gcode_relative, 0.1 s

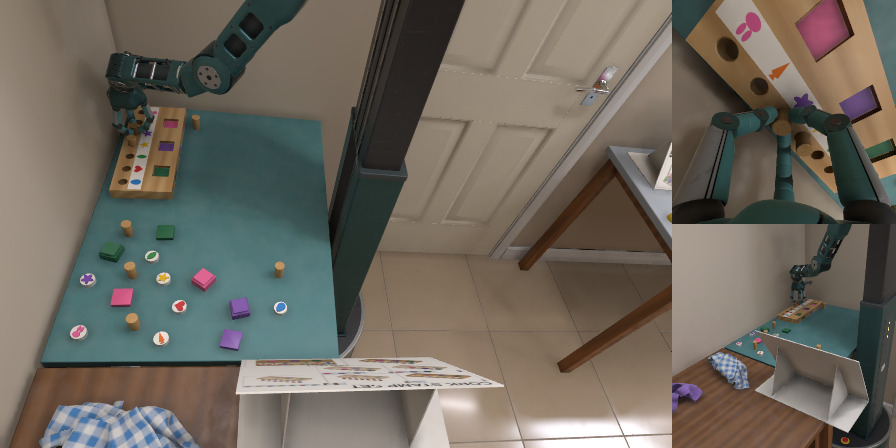R 507 -221 52, 0 -4 -100, -45 89 -3, 17, tips 0 -18 152, 13 7 151, -16 9 151. Base. Camera 129 788 919, -16 -62 -77, -99 5 16

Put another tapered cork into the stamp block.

G91 G1 X0.0 Y0.0 Z0.0 A0.0 B0.0 C0.0 S18.6
M100 (index) 0.1 1.1 0.1
